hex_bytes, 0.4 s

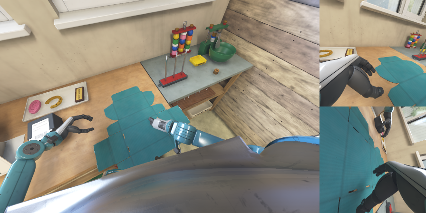R 9 560 242, 11 88 45, -95 -5 32, 96, tips 15 -12 123, 21 105 124, 4 106 125. L -372 535 234, 69 65 32, 40 2 -91, 48, tips 15 -15 124, 21 -78 125, 4 -77 125. Base. Head -15 57. Camera 606, 0 84 54, 100 0 0

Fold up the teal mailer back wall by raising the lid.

A3C8DD8586C56975F30008008008008008008008008008006FC6A29218B3C34841D1A7FF77480180088D80180088D801800800800800800
